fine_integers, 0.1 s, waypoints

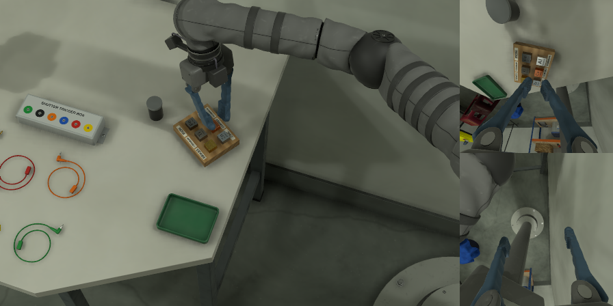R 327 94 336, 0 0 -100, 78 -63 0, 124. L 538 501 70, -31 2 -95, 22 -97 -9, 21. Camera -213 806 1433, 43 -19 -88, -41 -91 0
32703,9401,33598,28363,13509,-2,12400,53844,50130,6970,-30292,-3594,4724,2104

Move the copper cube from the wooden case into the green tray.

32699,9392,33595,28362,13509,-2,12400,53773,50172,5093,-30339,-3807,4624,2104
